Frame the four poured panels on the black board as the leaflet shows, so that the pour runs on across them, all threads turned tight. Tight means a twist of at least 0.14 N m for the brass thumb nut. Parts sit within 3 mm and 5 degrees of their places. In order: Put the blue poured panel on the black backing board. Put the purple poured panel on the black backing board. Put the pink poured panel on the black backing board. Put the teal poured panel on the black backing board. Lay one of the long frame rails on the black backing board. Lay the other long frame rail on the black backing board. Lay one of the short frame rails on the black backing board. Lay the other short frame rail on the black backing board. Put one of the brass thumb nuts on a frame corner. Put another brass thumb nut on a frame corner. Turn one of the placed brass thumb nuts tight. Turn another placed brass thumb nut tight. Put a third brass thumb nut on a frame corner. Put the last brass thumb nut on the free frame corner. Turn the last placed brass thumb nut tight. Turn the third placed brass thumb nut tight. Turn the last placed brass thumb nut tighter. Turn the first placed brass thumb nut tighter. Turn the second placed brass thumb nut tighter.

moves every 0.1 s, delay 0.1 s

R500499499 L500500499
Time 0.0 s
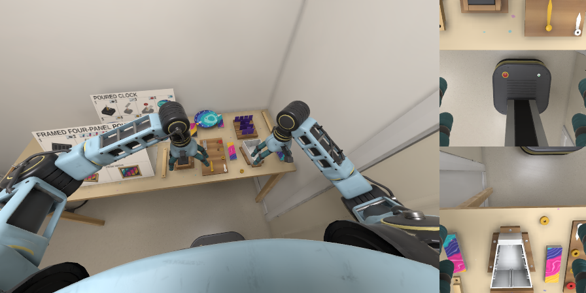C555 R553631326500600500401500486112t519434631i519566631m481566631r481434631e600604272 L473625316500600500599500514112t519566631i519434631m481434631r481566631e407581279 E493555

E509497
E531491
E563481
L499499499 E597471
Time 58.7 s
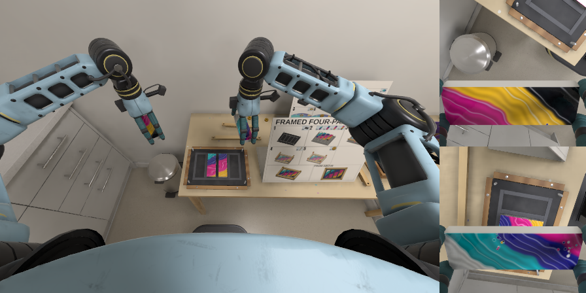C557 R522601333500600500518500402112t519434631i519568630m481566630r481435630e589562299 L442601333500600500552500414112t518564631i519432629m481432630r481565631e390555277 E500557

hold
hold
hold
R494508498500501500500 L500509501
R485518496500502501500 L500520503500501500500
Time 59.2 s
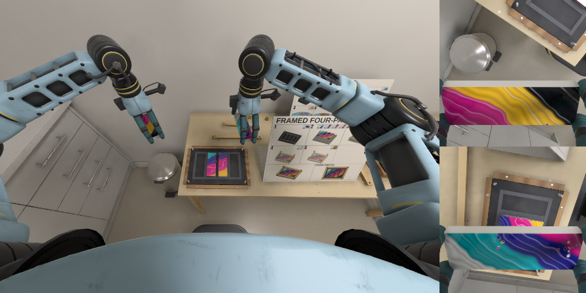C557 R522601333500600500517500402112t519434631i519568630m481566630r481435630e589562299 L442601333500600500552500414112t518564631i519432629m481432630r481565631e390555278 E500557

R473534493500503502500 L500535506500502500500
R463546491500504502500 L500545508
R456555490500504502500 L500547508500502500500
R453558489500505503500 L500542508501502500500
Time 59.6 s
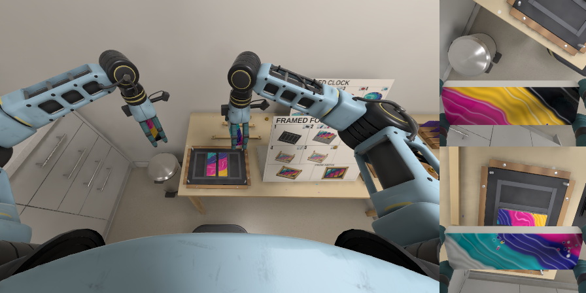C557 R512613331499600499514499401112t519434631i519568630m481566630r481435630e581568301 L442613335500600499550499414112t518565631i519432629m481432630r481565631e391559279 E500557

R452559489501505503500 L501531505
R453559488501505504500 L501521503
R454559488501505503500 L501511501
R455557488501505504500
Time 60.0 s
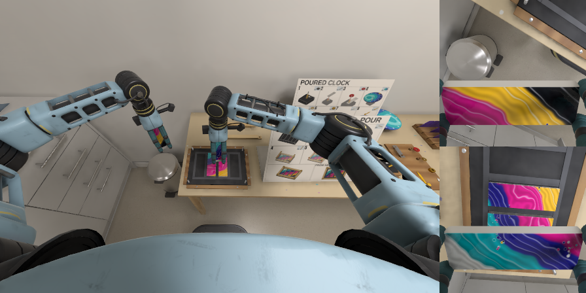C557 R496633328496600499508499400112t519434631i519568630m481566630r481435630e568578300 L442624337500600500549500413112t518565631i519432629m481432630r481565631e392562280 E500557

R460550490501504503500t500509503r500528505
R467541491501503503500
R477529494501503502500
R485520495
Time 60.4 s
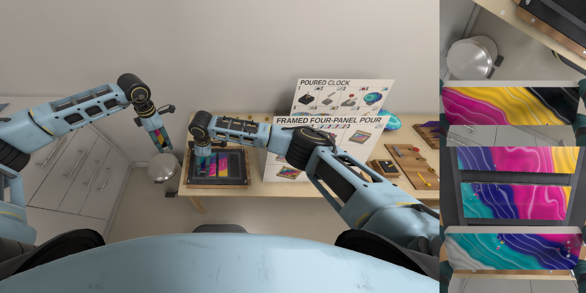C557 R481652325493600499503499400112t519434631i519567630m481566630r481435630e556585297 L442624338500600500549500413112t518565631i519432629m481432630r481565631e393562280 E500557

R493510497
R497504498
R500501499500500501500
hold
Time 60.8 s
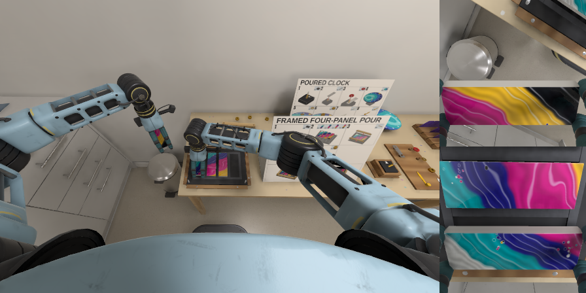C557 R479654324492600499502500400112t519434631i519567630m481566630r481435630e553586296 L442624338500600500549500413112t518565631i519432629m481432630r481565631e393562280 E500557

hold
R501503501499500498500
R502507501498500495500
R502508501498500493500
